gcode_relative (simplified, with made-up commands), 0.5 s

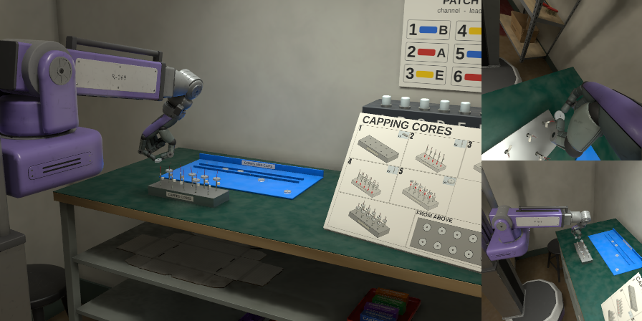R 499 85 898, 8 -12 -99, -49 86 -14, 0, tips 18 33 104, 19 61 104, 7 33 71, -8 28 65, -17 30 57. Base. Camera -695 -1067 1341, 78 57 -26, 59 -81 0

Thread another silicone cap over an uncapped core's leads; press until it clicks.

G91 G1 X1.9 Y-2.4 Z-8.9 A-0.8 B1.7 C-0.4 S0.0
